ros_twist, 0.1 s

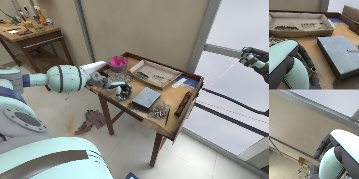R 612 -7 345, -34 91 25, 94 34 3, 7, tips 17 31 107, 18 62 108, 6 43 74, -10 40 66. L 493 385 5, 0 -62 -78, -100 0 1, 14, tips 17 -27 106, 17 -67 108, 6 -44 72, -10 -40 65. Camera 115 50 519, 59 45 -67, 60 -80 -1

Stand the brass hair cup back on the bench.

right_twist: {linear: {x: 0.000, y: 0.000, z: 0.000}, angular: {x: 0.00, y: 0.00, z: 0.00}}
right_gripper: {position: 0.006}
right_thumb: {thumb_x: 0.000, thumb_y: 0.000, thumb_z: 0.000}
right_index: {index_x: 0.000, index_y: 0.000, index_z: 0.000}
right_middle: {middle_x: 0.000, middle_y: 0.000, middle_z: 0.000}
right_ring: {ring_x: 0.000, ring_y: 0.000, ring_z: 0.000}
left_twist: {linear: {x: 0.003, y: 0.041, z: 0.016}, angular: {x: 0.00, y: 0.00, z: 0.00}}
left_gripper: {position: 0.014}
left_thumb: {thumb_x: 0.000, thumb_y: 0.000, thumb_z: 0.000}
left_index: {index_x: 0.000, index_y: 0.000, index_z: 0.000}
left_middle: {middle_x: 0.000, middle_y: 0.000, middle_z: 0.000}
left_ring: {ring_x: 0.000, ring_y: 0.000, ring_z: 0.000}
